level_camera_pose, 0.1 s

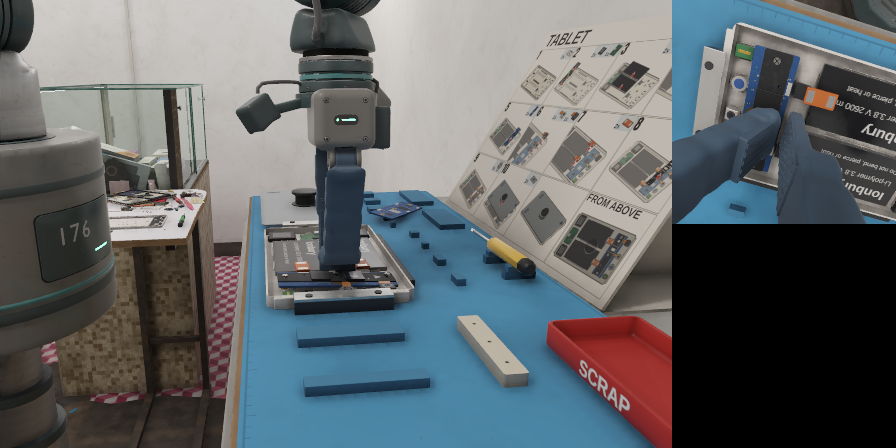R 1 161 478, 1 100 -6, -13 6 99, 6. Base. Camera 203, 0 26 97, 100 0 0
R500540369501600494487506599006 B500500500

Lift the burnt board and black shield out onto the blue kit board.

R500538369500600497502503600022
